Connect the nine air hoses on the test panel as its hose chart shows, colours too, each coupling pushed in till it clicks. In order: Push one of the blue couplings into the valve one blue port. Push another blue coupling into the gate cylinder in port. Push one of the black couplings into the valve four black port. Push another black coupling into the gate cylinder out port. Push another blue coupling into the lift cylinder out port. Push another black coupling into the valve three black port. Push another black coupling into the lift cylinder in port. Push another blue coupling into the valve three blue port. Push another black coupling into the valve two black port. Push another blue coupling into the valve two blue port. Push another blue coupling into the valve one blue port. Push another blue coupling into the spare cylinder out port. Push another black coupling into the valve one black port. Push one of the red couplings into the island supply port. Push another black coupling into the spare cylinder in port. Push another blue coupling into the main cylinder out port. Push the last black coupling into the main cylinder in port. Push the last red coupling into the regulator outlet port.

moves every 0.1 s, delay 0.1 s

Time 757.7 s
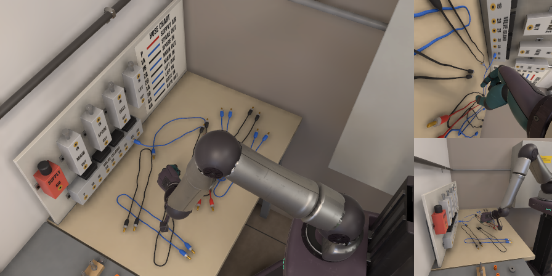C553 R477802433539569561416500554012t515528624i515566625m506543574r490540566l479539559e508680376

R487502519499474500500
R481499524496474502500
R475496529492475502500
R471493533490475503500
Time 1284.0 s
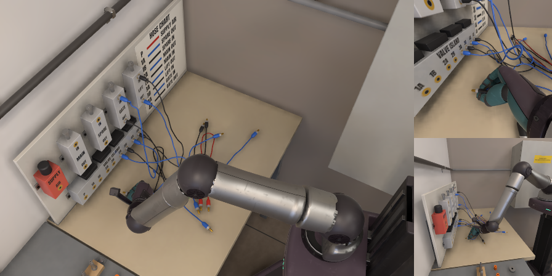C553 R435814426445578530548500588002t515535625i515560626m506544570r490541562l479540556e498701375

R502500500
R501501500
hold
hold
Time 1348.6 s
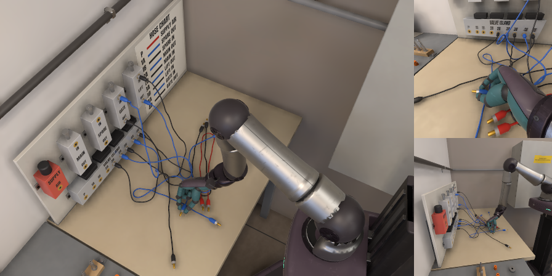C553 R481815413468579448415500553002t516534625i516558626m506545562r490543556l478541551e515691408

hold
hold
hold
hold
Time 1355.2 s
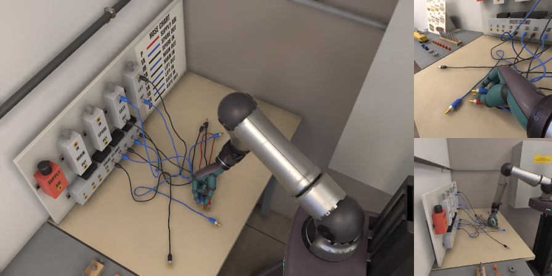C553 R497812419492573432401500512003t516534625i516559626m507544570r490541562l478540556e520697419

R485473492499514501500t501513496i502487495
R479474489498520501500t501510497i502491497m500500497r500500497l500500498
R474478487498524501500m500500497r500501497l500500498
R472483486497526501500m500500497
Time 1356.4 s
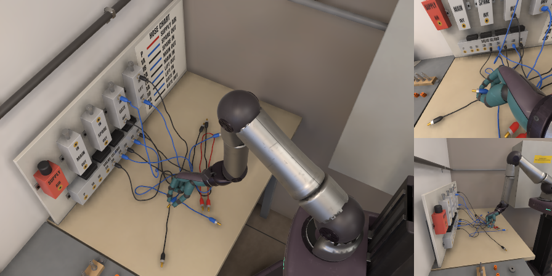C553 R472799411447568448430500571003t515534625i516558626m507545564r490543557l478542551e519681404

R467497497499526502500t501515495i502484494
R467498498499526502500t501517494i503483493
R467499499500527502500t502519494i504481493
R467499501500527502500t502520493
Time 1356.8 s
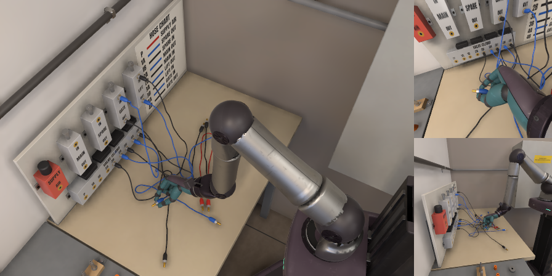C553 R461798411434566464452500588002t515535624i516558626m507545563r490543556l478542551e515680396

R467500503500527501500i502481492
R467500506500527501500t503519493
R467500509500527500500
R468501511500527500500
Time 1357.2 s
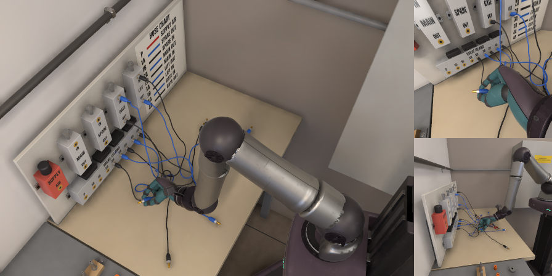C553 R450798412425564484478500598001t513535624i516558626m507545563r490543556l478542551e509681385

R469501514500527499500
R469502517500527498500
R469502520500527497500
R470503523499526496500
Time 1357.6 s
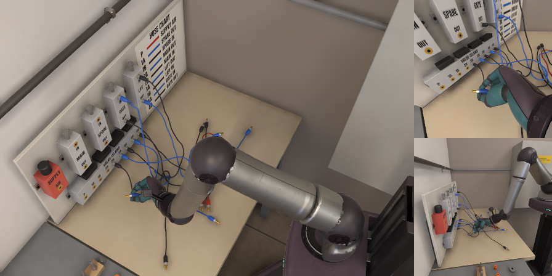C553 R441799417424565505507500600002t514535624i516558626m507545563r490543556l478542551e505685374

R471503527498526495500
R473504530497525494500
R475505534497524493500t504515495i503485495l500500499
R479506534496520493500t503509497i502491497
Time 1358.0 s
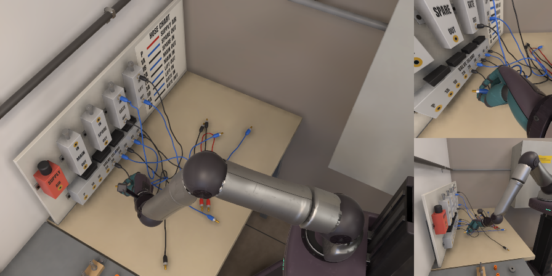C553 R431800425431568525533499594002t514535624i516558626m507545563r490543556l478542551e501691370

R484506531496514494500
R489505525497509496500i501490497l501500500
R494503517
hold
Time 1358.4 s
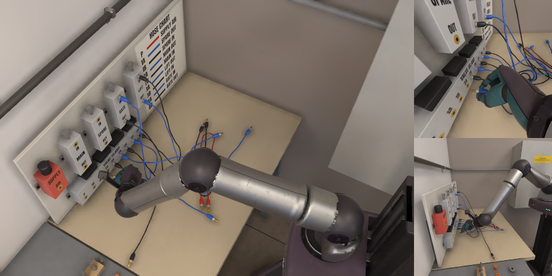C553 R425802435441574534550500587003t516534624i516558626m507545563r490543556l478542550e499699378

Rt500510498
hold
hold
hold
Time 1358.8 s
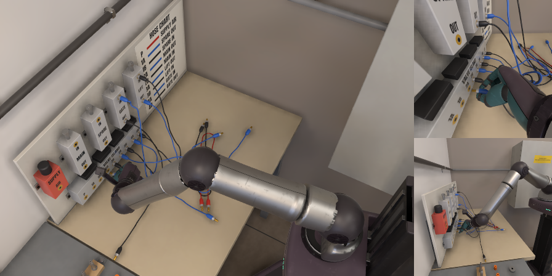C553 R424803438443574534551500586003t515534625i516558626m507545563r490543556l478542551e499701380

hold
hold
hold
hold
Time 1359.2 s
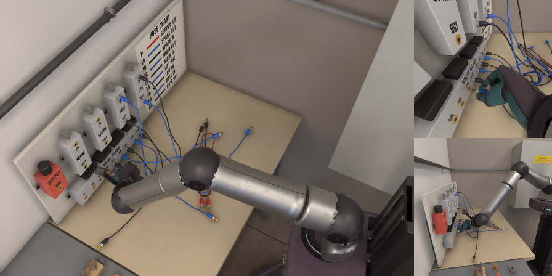C553 R424803438442574534551500586003t515534625i516558626m507545563r490543556l478542551e499701380

hold
R498498501500506501500
R496497502501510501500
R495498502501511501500
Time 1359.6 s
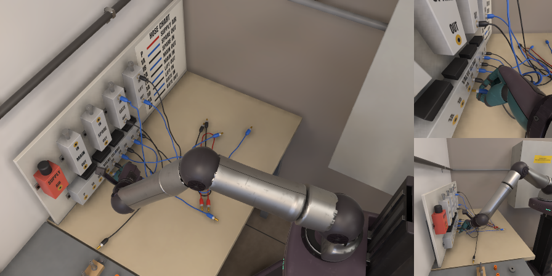C553 R424802438443574535552500585002t515534625i516558626m507545563r490543556l478542551e499701380

R496499502
R498499501500504501500
hold
hold
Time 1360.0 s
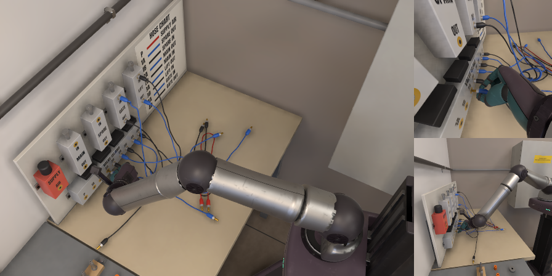C553 R423802438446573541560500580002t515534625i516558626m507545563r490543556l478542551e498705380

hold
hold
hold
hold
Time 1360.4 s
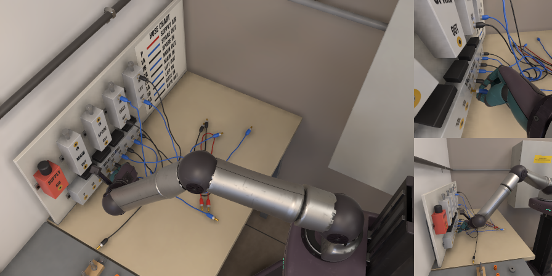C553 R423802438446573541560500580002t515534625i516558626m507545563r490543556l478542551e498705380

hold
R501499501
R500499501
R499499502
R498499502
R498499502
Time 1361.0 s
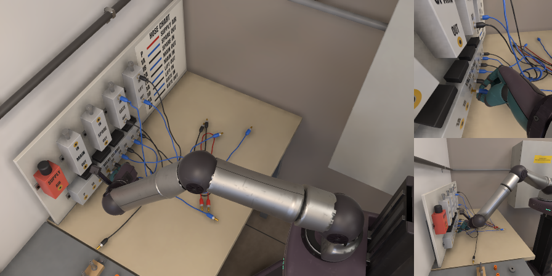C553 R422802439446573541560500580002t515534625i516558626m507545563r490543556l478542551e498705381

R498499502
hold
R500499501
Rt502511496i502488496
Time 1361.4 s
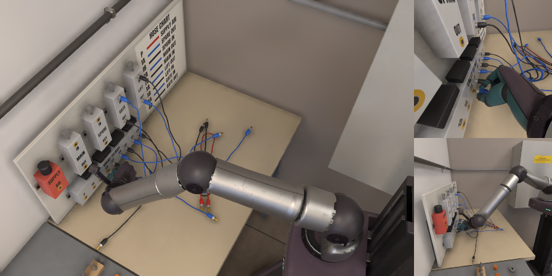C553 R422802439446573541560500580002t514534625i516558626m507545563r490543556l478542551e498706381

Rt502513496i502486495
Rt502515495i503484494
Rt502518494i503481493
Rt503520493i504479492
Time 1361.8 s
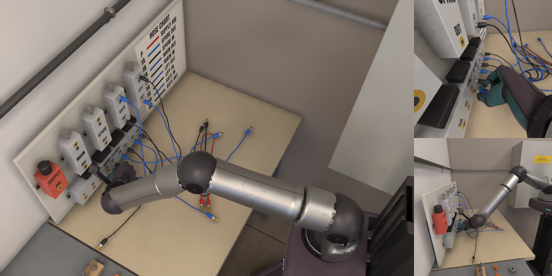C553 R421802439446573541560500580002t515535625i516558626m507545563r490543556l478542551e498706381

R500499501t503521492i504478491
R499499501500501500500
hold
R498499500
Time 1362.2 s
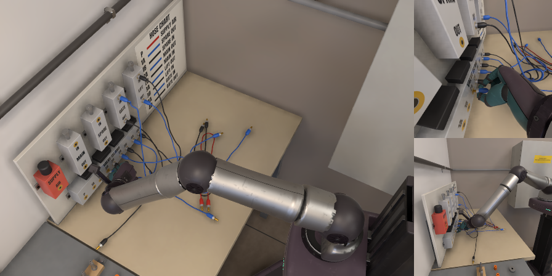C553 R422802439446573541561500580001t514536624i518558626m507545563r490543556l478542551e498706381

hold
R498500501
R498500501500500501500
R497500501
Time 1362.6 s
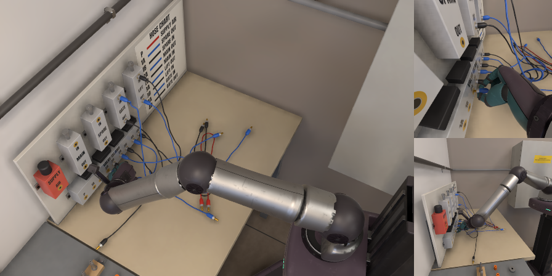C553 R421802439446573542561500579000t514536624i518559626m507545563r490543556l478542551e497707381

R497500501500501501500
hold
R496499501
R496499501
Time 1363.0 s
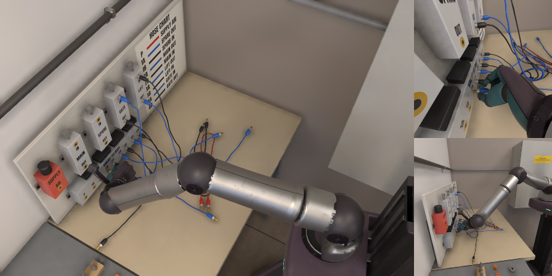C553 R421802440446573542562500578000t513537624i518559626m507545563r490543556l478542551e497708381

R496499501
R495499502
hold
hold
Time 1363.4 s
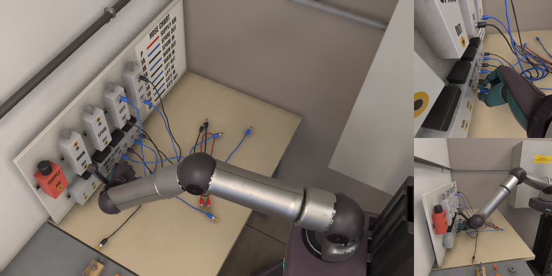C553 R421802440447573542562500578000t512537624i518559626m507545563r490543556l478542551e497708381

hold
hold
hold
R500499500t504514495i501482493
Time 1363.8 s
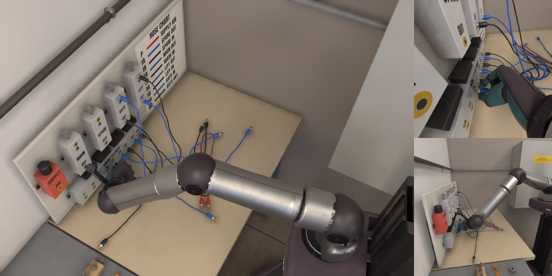C553 R420802440447573542562500578000t512537624i518559626m507545563r490543556l478542551e497709382

R501499500501500502500t502505499i500494498
R504500498502499507500t500499500i500501500
R508502497503499513500t500497500i501503500
R512503495503499517500t500495500i500504500
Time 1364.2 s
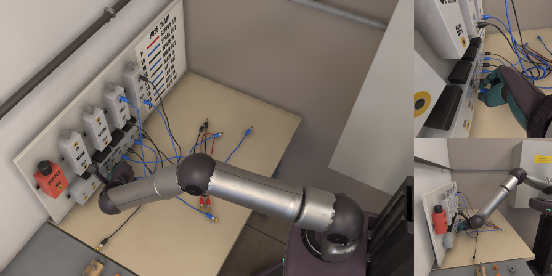C553 R420802440444571543562501578003t511535624i517561627m507545563r490543556l478542551e497708381

R515504493503500519500t502494500i499504499m500499505r500498504l500498504
R516504493503500520500t503497500i498502499m500499506r500499504l500499503
R515504494504500521500i498500499m500500506r500498507l501498505e496500473
R512504495504499521500m499500506r500499506l501499503e494507472
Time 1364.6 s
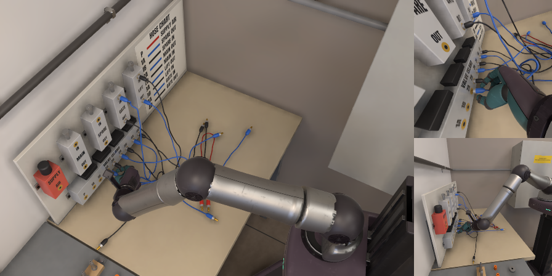C553 R423803438431557545560511579009t514530624i516564626m507544568r490541559l478540554e497705376

R510504496504499520500m499500505r500500506
R507502497502500515500m500499503r500500505l500500502
R505501499501500509500m500500502r500500505
Rl500500502
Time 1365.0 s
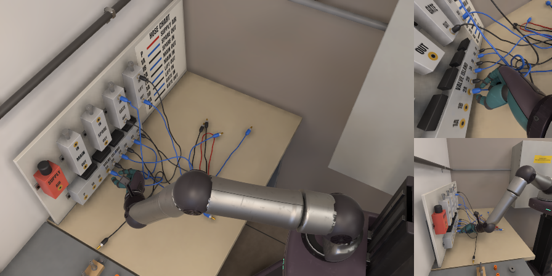C553 R425803437421541546557520580008t514531624i516564625m506543573r490540567l478539557e495707368

R502500501
Rr501500501l501500502
hold
Ri500499500
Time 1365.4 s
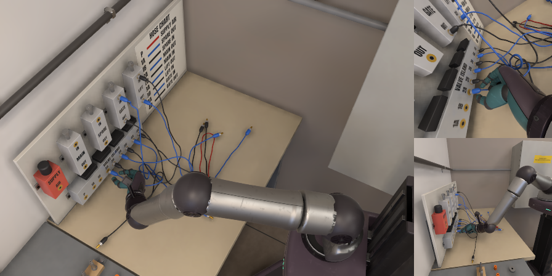C553 R426803437420539546556521580008t514531624i516564625m506544574r490540569l479539559e495707367

Rr500500498
hold
R502500501
Rr499500498
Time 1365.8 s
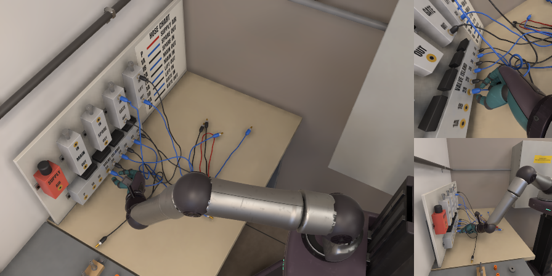C553 R426803437420539546556521580008t514531624i516563625m506544574r491540568l479539560e495707367

hold
Rr500501498
hold
Ri499501500
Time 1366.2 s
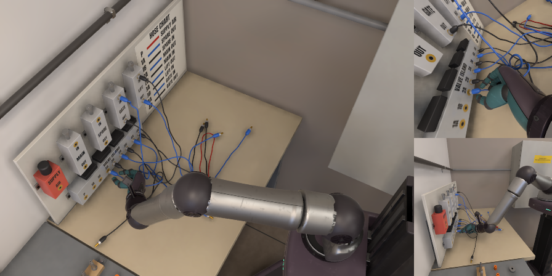C553 R426804437420539546556521580008t514531624i516563625m506544574r490540566l479539560e495708367

hold
hold
hold
Rr499499500
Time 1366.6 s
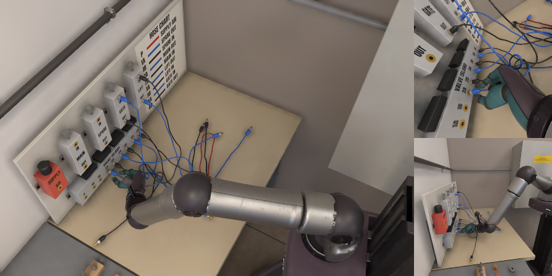C553 R426804437420539546556521580008t514531624i515563625m506544574r490541566l479539560e495708367

hold
hold
hold
R502499502t501504500i501495500
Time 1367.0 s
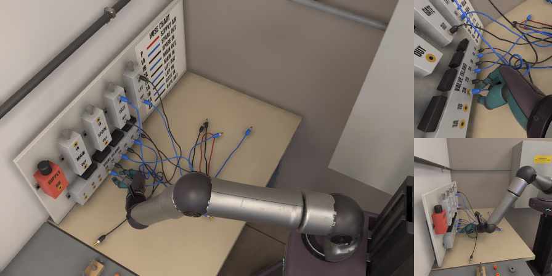C553 R426804437420539546556521580008t514531624i515563625m506544574r489540566l479539560e495708367

Rr501500500
Ri501495500
Rt500503500i500495500
R501499501t500503500i500495500
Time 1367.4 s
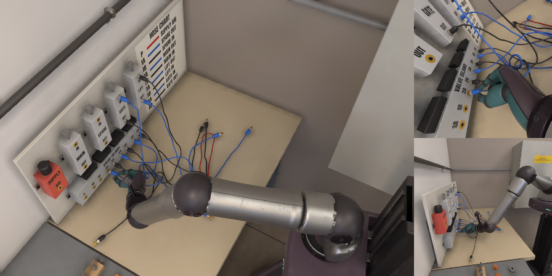C553 R426804437420539546556521580002t515534624i516558626m506544574r490540566l479539560e495707367

Ri500495500
Ri500496499
Rt501507498i502491497m500500499r500500499l500500498
R499499501t501508498m500500497r500500498
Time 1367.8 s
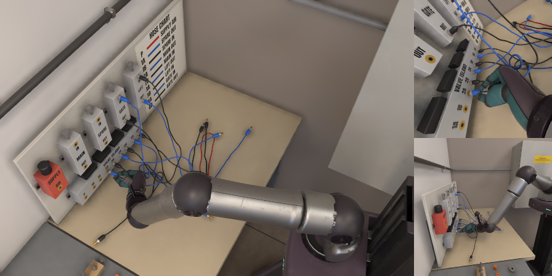C553 R426803437420539546556521580000t515535624i516555626m506544574r490540566l479539560e495707367

R498498501r500500497l500500497
R497498501m500500497
R495497502i501492497m500500498r499501498l500501498
R493497502
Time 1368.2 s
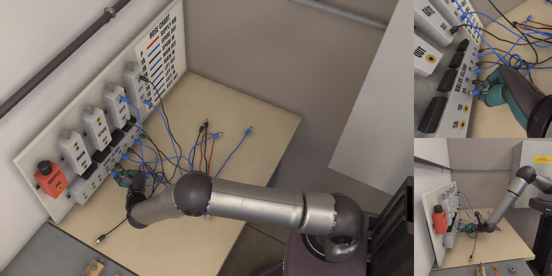C553 R426803437420539546556521580000t515536624i517554626m506544570r491540563l479539557e495707368

R492497503
R491497504
R490497505
R488497506
